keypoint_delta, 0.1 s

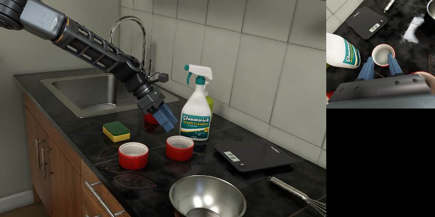R 56 419 924, 68 71 -18, -26 1 -97, 40. Camera 1370, 3 37 93, 100 -8 0

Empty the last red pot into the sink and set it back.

R523505505497498524513499521
